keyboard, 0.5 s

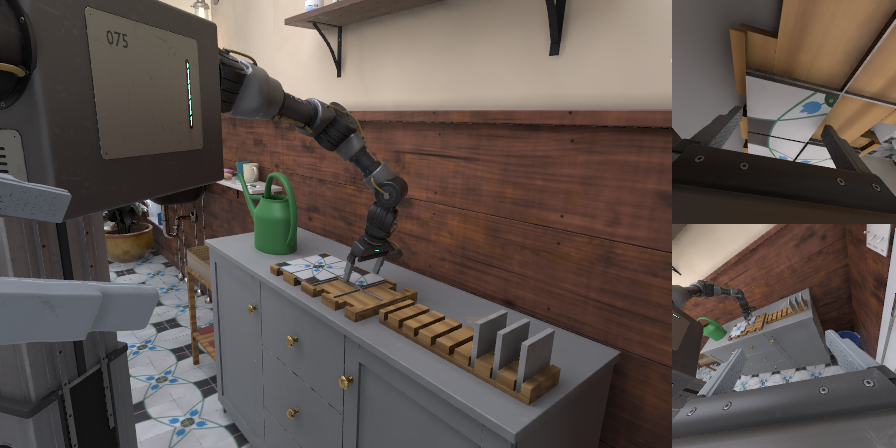R -138 70 221, 57 34 75, 71 26 -66, 110. L 86 459 1226, -23 93 30, -79 0 -61, 110. Base. Camera 505, 0 24 97, 100 -2 0

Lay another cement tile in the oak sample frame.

L> d26 r29 s46 k11 q1 l8
